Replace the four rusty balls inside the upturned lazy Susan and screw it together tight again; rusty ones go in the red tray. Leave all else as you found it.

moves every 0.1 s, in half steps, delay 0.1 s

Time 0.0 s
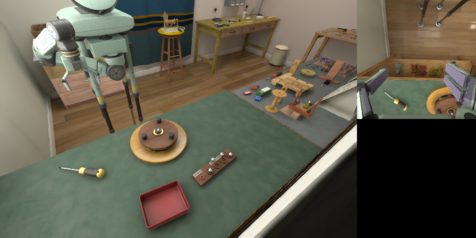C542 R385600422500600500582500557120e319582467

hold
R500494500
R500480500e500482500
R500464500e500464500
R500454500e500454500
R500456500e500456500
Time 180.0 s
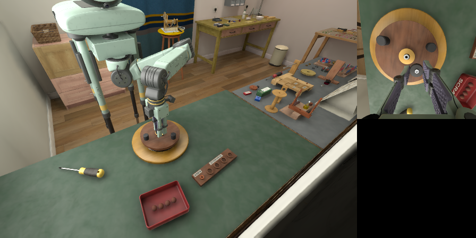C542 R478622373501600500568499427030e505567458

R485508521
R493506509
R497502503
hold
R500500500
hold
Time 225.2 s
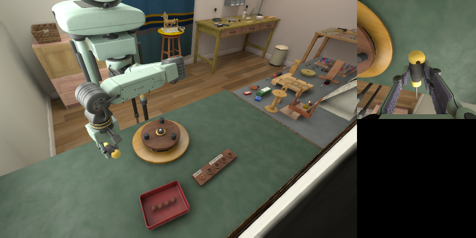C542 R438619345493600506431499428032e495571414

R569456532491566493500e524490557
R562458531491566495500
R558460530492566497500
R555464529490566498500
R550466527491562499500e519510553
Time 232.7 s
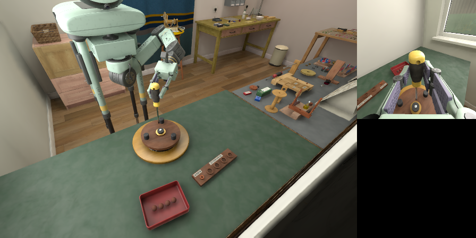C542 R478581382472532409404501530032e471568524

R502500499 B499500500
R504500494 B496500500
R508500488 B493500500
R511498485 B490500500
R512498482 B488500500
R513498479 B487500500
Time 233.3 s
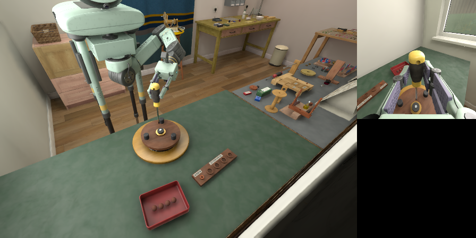C542 R478581382472532409405501530032e472568524

R515500479 B487500500
R514500481498498501500 B488500500
R512500487 B490500500
R505498491 B494500500
hold
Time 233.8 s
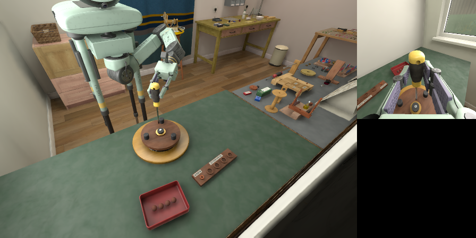C542 R478581382473531409404501529032e473567525

hold
hold
R501500502
hold
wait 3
Re509516501
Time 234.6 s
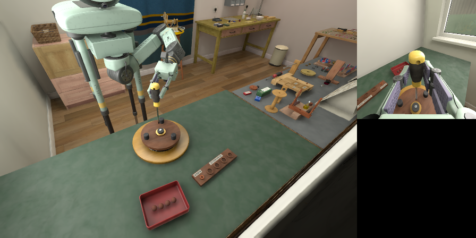C542 R478581382473531409404501529032e473567525

Re515528500
R501506502500496500500e509526505
R502518506500488500500e491514515
R501528508498480501500
R504536509498474501500
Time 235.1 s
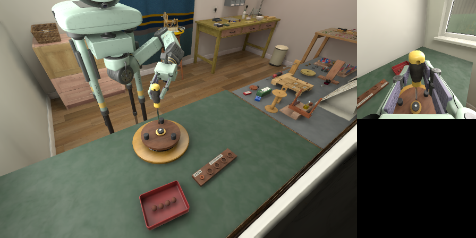C542 R478583382476531408403501525032e474571527

R504538509500478500500
R502532506500486500500e485496511
R502524504
R501516502
R500510500500504500500
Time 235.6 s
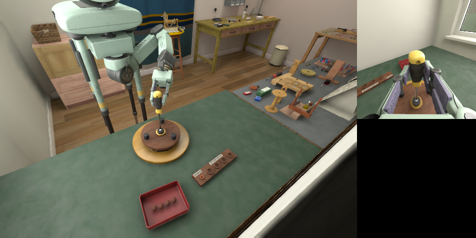C542 R479592384491530405400501509032e468569531

R502506499502516499500
R503506501502526499500
R504506500502532499500
R502506499502536499500
R502506499502538499500
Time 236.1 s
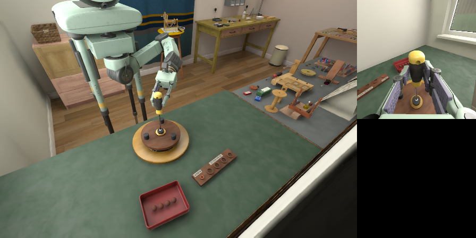C542 R480593384476530408403501525032e476581529

R502506499500538500500
R502506499500538500500
R501506497500538500500
R501506497500538500500
R501506497500538500500e540518440
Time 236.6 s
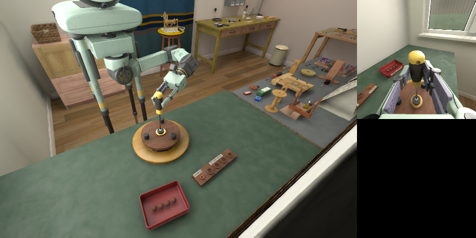C542 R481593384448530420416501555032e489595518

R499506498500538500500
R499506498500540500500
R499506498500540500500
R499506498500538500500
R499506498500532500500
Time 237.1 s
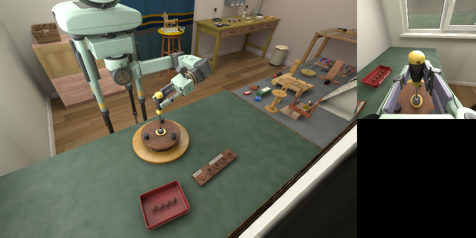C542 R482593383425530441438501579032e498599502

R497506499500526500500
hold
hold
R497506499500516500500
R499506498502526499500
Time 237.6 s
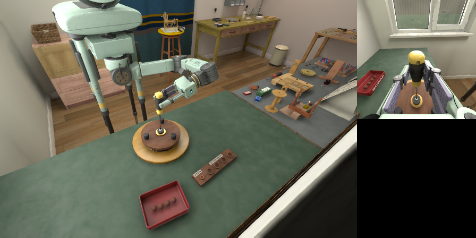C542 R482593383418530452450502587032e502600494

R499506498503532501500e517494437
R499506498500534500500
R497506499500536500500
R497506499500536500500
R497506499500534500500
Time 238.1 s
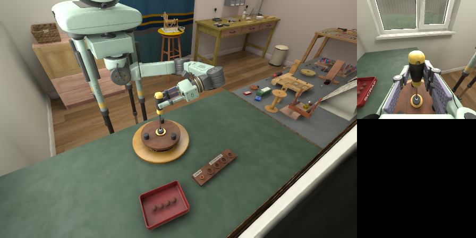C542 R482593382409531472471502596032e505599480

R497506499500528500500
hold
R498506501501510502500
hold
hold
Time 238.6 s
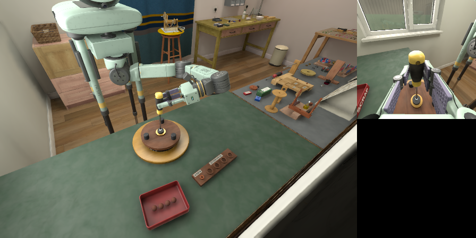C542 R482593382406530485485502599032e506599471

R496488502
R496470502502508499500e501474480
R493448499506506500500e499460477
R488450492513500499500e497456482
R480472478529494497500
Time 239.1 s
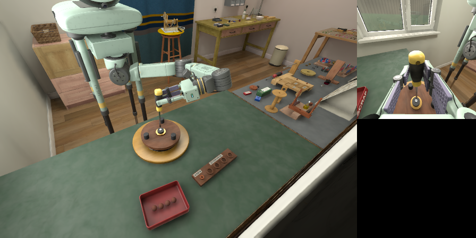C542 R482587382406531489489499599032e506594468

R470496465544488492500
R463512457552486489500
R461522458554484489500
R462530460556482488500e485448469
R461532462555480486500
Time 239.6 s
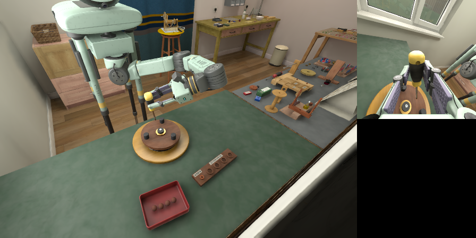C542 R474586373409541495478462590032e504581460

R458534461554478484500
R461536462551478483500e485468463
R460540465551476483500e488482461
R458540466551474481500e491496463
R458538467548472480500e493500462
